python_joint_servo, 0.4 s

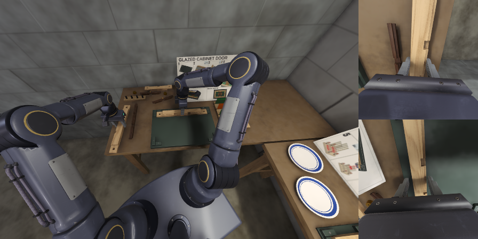R joints 22 32 20 96 -38 57 -49, 483 -289 36, 1 0 -100, -92 40 -1, 50. L joints -16 51 -5 77 -19 58 -3, 561 99 20, 1 0 -100, 44 90 0, 40. Torso joints 453. Base. Camera 38 -35 639, 52 -27 -81, -46 -89 0
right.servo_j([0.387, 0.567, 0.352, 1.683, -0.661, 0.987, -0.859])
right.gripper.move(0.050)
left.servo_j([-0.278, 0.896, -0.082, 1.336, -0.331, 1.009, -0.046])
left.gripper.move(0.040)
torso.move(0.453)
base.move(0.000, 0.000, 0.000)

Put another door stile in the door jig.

right.servo_j([0.338, 0.604, 0.280, 1.513, -0.581, 1.073, -0.590])
right.gripper.move(0.056)
left.servo_j([-0.335, 0.611, -0.006, 1.769, -0.405, 0.909, -0.207])
left.gripper.move(0.031)
